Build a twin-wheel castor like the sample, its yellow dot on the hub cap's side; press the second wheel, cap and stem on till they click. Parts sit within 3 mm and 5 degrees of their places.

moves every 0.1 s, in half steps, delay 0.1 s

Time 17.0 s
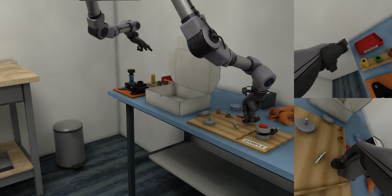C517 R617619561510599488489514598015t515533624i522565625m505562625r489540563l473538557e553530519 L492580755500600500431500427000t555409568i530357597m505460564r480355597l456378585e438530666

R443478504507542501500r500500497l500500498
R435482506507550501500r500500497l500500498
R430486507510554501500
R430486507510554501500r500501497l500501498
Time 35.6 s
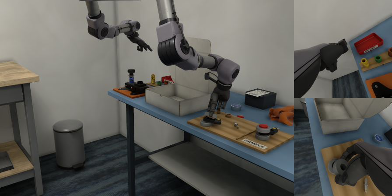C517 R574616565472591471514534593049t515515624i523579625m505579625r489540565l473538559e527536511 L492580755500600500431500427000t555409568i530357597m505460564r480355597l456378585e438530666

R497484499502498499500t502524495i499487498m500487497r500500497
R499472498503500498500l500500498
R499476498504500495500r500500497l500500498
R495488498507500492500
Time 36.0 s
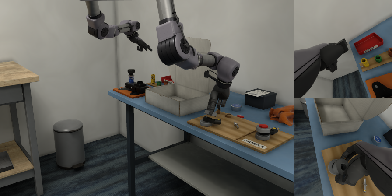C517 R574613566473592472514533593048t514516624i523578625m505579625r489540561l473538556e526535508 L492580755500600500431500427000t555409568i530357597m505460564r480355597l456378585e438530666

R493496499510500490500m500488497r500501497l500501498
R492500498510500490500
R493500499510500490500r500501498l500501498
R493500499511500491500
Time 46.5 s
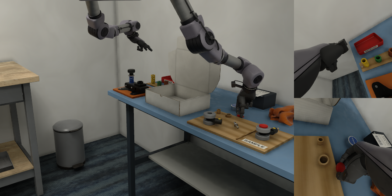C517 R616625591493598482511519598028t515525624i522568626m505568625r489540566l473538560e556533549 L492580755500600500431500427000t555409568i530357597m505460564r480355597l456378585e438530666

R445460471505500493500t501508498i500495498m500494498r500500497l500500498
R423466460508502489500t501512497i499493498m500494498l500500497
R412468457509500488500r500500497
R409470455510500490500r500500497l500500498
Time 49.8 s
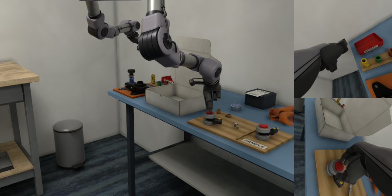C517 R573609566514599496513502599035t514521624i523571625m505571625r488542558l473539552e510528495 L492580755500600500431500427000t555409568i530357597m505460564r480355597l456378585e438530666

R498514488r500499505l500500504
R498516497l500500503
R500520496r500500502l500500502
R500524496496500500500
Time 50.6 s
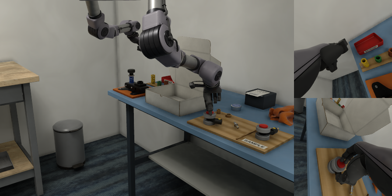C517 R573611564514599498513500599038t514519624i523571623m505574625r489540566l473538559e511527493 L492580755500600500431500427000t555409568i530357597m505460564r480355597l456378585e438530666

R498522488i501508503
R499518489i501509503
R497514490i501509503m500501501
R498512492i501509503
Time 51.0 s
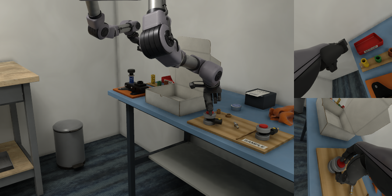C517 R573611564514599498513500599040t514519624i523572624m505575625r489540566l473538559e511527492 L492581755500600500431500427000t555409568i530357597m505460564r480355597l456378585e438530666

R499510494i501509502
R498508497i501508502m500499500
R499504498
R499502498i501507501
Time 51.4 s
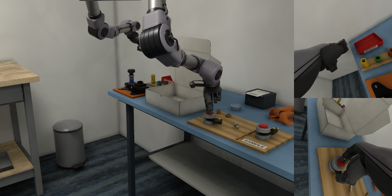C517 R573610563514599497513501599042t514519624i523575626m505576626r489540566l473538559e511527492 L492581755500600500431500427000t555409568i530357597m505460564r480355597l456378585e438530666

R500502500
hold
Ri500501500
Ri500498499
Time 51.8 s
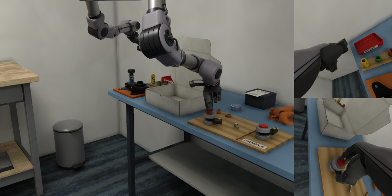C517 R573610563514599496513502599044t514519624i524581627m505575626r489540566l473538559e511527492 L492580755500600500431500427000t555409568i530357597m505460564r480355597l456378585e438530666

Ri500497499
Ri500495499
Ri500495499
R499504498i499494499
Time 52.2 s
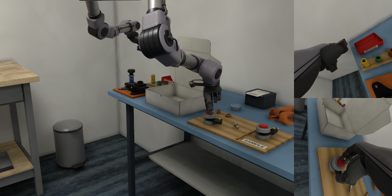C517 R573610563514599496513503599044t514519624i523580626m505575626r489540566l473538559e511527492 L492580755500600500431500427000t555409568i530357597m505460564r480355597l456378585e438530666

R499506498
R499512498i500496500
R501520497i500496500
R500526496
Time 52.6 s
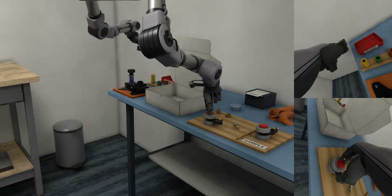C517 R573610563514599496513502599042t514519624i523576625m505575626r489540566l473538559e510527492 L492580755500600500431500427000t555409568i530357597m505460564r480355597l456378585e438530666

R499530494i500497501
R499534489
R498536488i500500502m500503500
R498538485i500502502
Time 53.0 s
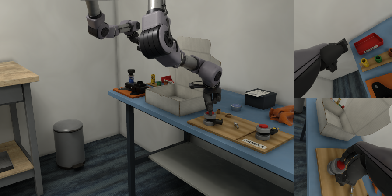C517 R573611565515599499513499599038t514519624i523572624m505573625r489540566l473538559e511527493 L492580755500600500431500427000t555409568i530357597m505460564r480355597l456378585e438530666

R497536483
R497530483i500505503m500503501
R497524483i500506503
R497520483i500506503
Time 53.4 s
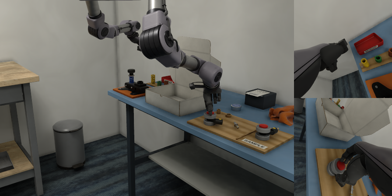C517 R573611565515599500512498599039t514519624i523571624m505575625r489540566l473538559e511527493 L492580755500600500431500427000t555409568i530357597m505460564r480355597l456378585e438530666

R498516488i500506503
R499512489m500499500
R498510492i500504502
R499506494i500504501
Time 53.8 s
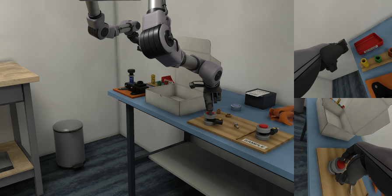C517 R573610564514599498513500599042t514519624i523575626m505576626r489540566l473538559e511527492 L492580755500600500431500427000t555409568i530357597m505460564r480355597l456378585e438530666

R500502496
Ri500502500m500499500
R499504498
Ri500500499
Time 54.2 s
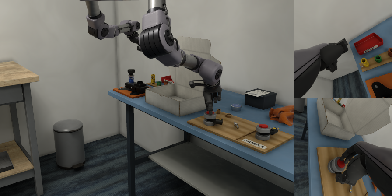C517 R573610563514599496513502599043t514519624i523578627m505575626r489540566l473538559e511527492 L492580755500600500431500427000t555409568i530357597m505460564r480355597l456378585e438530666

Ri500499499
Ri500498499
Rt501501500i500495499m500498500
R500498500t501505500i499494499m500495500
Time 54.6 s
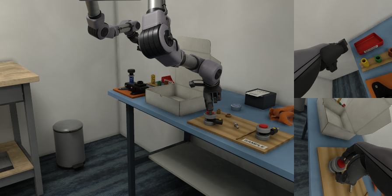C517 R573610563514599496513503599043t514519624i523578626m505575626r489540566l473538559e511527492 L492580755500600500431500427000t555409568i530357597m505460564r480355597l456378585e438530666

R501492502501500502500i499494500m500495500
R502494503t500504500i500495500m500495500
R503496505500500504500t500503500i500495500m500494500
R501500506500500504500t500503500i499494500m500495500
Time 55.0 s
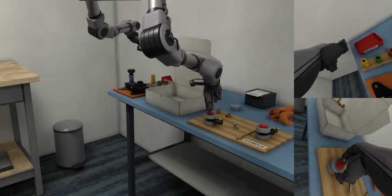C517 R573609563513599496513502599032t515523624i523572626m505569626r489540566l473538559e511526492 L492580755500600500431500427000t555409568i530357597m505460564r480355597l456378585e438530666

R503500505502500503500t500503500i499495500m500494500
R503500505502500503500t500504500i499495500m500494500
R503500505502500503500t500504500i499494500m500494500
R501500506500500504500t500504500i499494500m500494500
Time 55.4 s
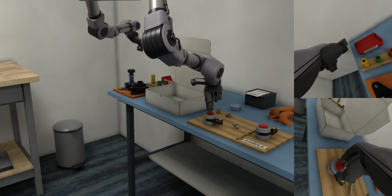C517 R573609564510599497513502599022t515526624i522565626m505562626r489540566l473538559e513527492 L492580755500600500431500427000t555409568i530357597m505460564r480355597l456378585e438530666

R500502504500500504500t500504500i499494500m500494500
R502502503502500503500t500504500i499494500m500494500
R502500503502500503500t500504500i499494500m500494500
R503500505502500503500t500504500i499494499
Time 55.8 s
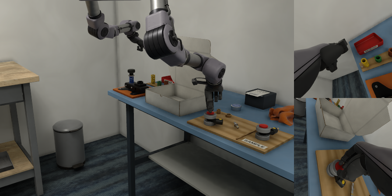C517 R573609565507600497513502599010t515531624i521558626m505555626r489540566l473538559e515527493 L492580755500600500431500427000t555409568i530357597m505460564r480355597l456378585e438530666

R503500505500500504500t500505500i499494499
R503500505500500504500t500505500
R503500505502500503500t500505500i500498500
R500500504502500503500t500505500
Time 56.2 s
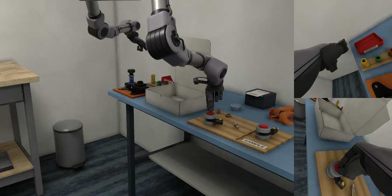C517 R574609567504600498513502599000t515537624i521551625m505551626r489540566l473538559e516528493 L492580755500600500431500427000t555409568i530357597m505460564r480355597l456378585e438530666

R500500504502500503500t500505500
R501502506500500504500t500503499i500498499m500498499
R503502505500500504500t501510496i500494498m500495497r500500498l500500499
R502504503t501510496m500495497r500500497l500500497
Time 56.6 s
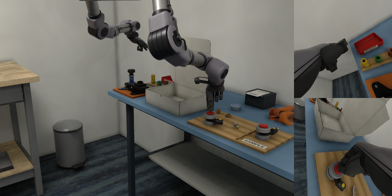C517 R574609568502600499513501599000t515540625i521552625m505551626r489540566l473538559e518528494 L492580755500600500431500427000t555409568i530357597m505460564r480355597l456378585e438530666

R500510500t500504499i500497499m500499499r500500497
R498514501r500500497
R500516500r500500497l500501498
R499520498t501511496i500494498m500496498r500501498
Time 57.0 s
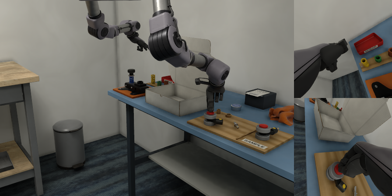C517 R574611568500600499513501599000t515540624i521551625m505549624r489540563l473538556e518529495 L492580755500600500431500427000t555409568i530357597m505460564r480355597l456378585e438530666

R499526498t502519492i499490496m500492496r500501498l500501498
R499530498t502521491i499489495m500492495r500501498l500501498
R498534497500500500500m500493496r500501497l500501498
R498536497l500501498
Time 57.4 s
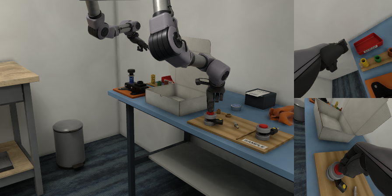C517 R574611568500600499513501599000t515541624i521550625m505546623r488541560l473539554e518529496 L492581755500600500431500427000t555409568i530357597m505460564r480355597l456378585e438530666

Rr500501498l500501498
hold
hold
R496528497t502517493i499492497m500497498
R496520497t501504498i500503500m500508501r500499503l500498503
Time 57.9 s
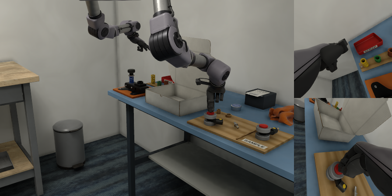C517 R574611568500600499513501599000t515541624i521550625m505546623r488542557l472540551e518529496 L492581755500600500431500427000t555409568i530357597m505460564r480355597l456378585e438530666

R496514497t500489500i502517501m500519502r500499505l501497506
R496504497t500484500i502519500m500522502r500499505l500499505
R497492499t500481501i502521501r500499506l500499505
R498478501t499486501i502518501m500510501r500499505
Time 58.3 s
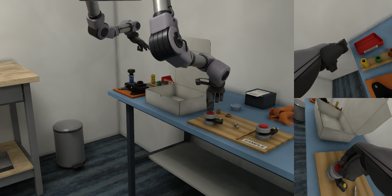C517 R574611568500600499513501599017t516531624i522562624m505564624r489541562l473538557e518529495 L492580755500600500431500427000t555409568i530357597m505460564r480355597l456378585e438530666

R501464502t499496500i501506500m500503500
R500458500i500499500l500500501
R500462500t500502500i500496500m500499500
R500470500
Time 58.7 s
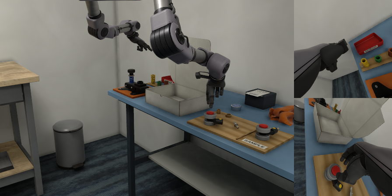C517 R574603568500600499513501599033t515523624i523572625m505570625r489540566l473537559e520526491 L492580755500600500431500427000t555409568i530357597m505460564r480355597l456378585e438530666

R502482499i500498500
R500494500
hold
hold
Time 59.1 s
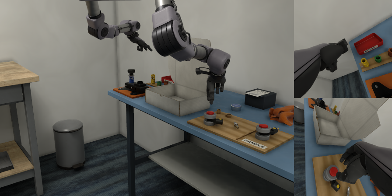C517 R574600568500600499513501599030t515524624i522569625m505569625r489540566l473537559e521524489 L492580755500600500431500427000t555409568i530357597m505460564r480355597l456378585e438530666

hold
Rt500496501i500505502m500496498
Rt500485502i502517503m500484487
Rt500473501i503528501m500477470
Rt501469498i503528497m500480459
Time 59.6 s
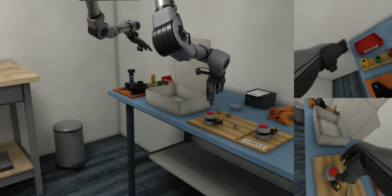C517 R574600568500600499513501599039t515516626i523581628m505558617r489540566l473537559e521524489 L492580755500600500431500427000t555409568i530357597m505460564r480355597l456378585e438530666

Rt501477497i502519497m500492468
Rm500499481
Rm500499491
Rt500499500m500499495
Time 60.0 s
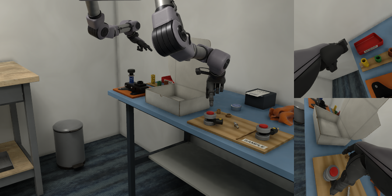C517 R574600568500600499513501599072t516488623i526605624m505545578r489540566l473537559e521524489 L492580755500600500431500427000t555409568i530357597m505460564r480355597l456378585e438530666

R502502499500502500500t499501500i499494501
R510506494502516503500t499505501i499491501
R519510489506532506500t500508502i499489501
R528512484507546508500t500511501i499489499
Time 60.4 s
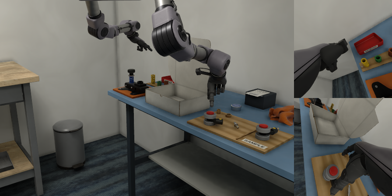C517 R575601567498600500521500598065t515490623i525597626m505544574r489540566l473537559e521524489 L492580755500600500431500427000t555409568i530357597m505460564r480355597l456378585e438530666

R534516483507556508500t500511500i499489494
R536518482508558510500t500509500i499489490
R534518483508560510500i499491487
R536516482508560510500t500502496i500491489
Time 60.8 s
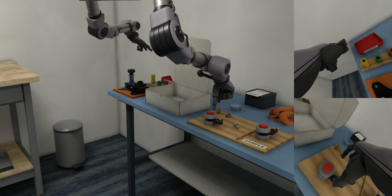C517 R582604564493599508558498582044t515504625i524582618m505544574r489540566l473537559e519524489 L492580755500600500431500427000t555409568i530357597m505460564r480355597l456378585e438530666

R536518482508560510500t500505492i499491494
R537518480508562510500t500508488i499490498
R535518481507560508500t500510486i499495500
R534518483507560508500t500510491i499495500
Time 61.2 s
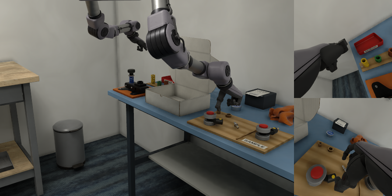C517 R590608560490598517588500548031t515511615i523570610m505544574r489540566l473537559e516527492 L492580755500600500431500427000t555409568i530357597m505460564r480355597l456378585e438530666

R534518483507560508500t500510495i500496500
R533518482508560510500t500510499
R533518482508560510500t500505500
R531520485506552506500t500503500
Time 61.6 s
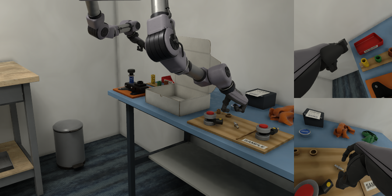C517 R597612556493596527600506506017t515523609i523566610m505544574r489540566l473537559e516530497 L492580755500600500431500427000t555409568i530357597m505460564r480355597l456378585e438530666

R524524489506542506500t500501500
R512528498502524503500t500502500
R504530500501510502500t500501499i500498499
R501518502t501506497i500493497m500500498r500500497l500500498
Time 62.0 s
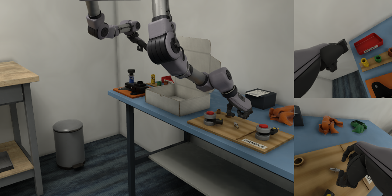C517 R602617555497595531598510481014t516526609i523566610m505544574r489540566l473537559e517534503 L492580755500600500431500427000t555409568i530357597m505460564r480355597l456378585e438530666

R500506500t500500499i500499500m500499500r500500499l500500501
Rt500500501i500502501m500500501r500500501l500500501
Rm500500501r500500502l500500501
R500502500r500500501
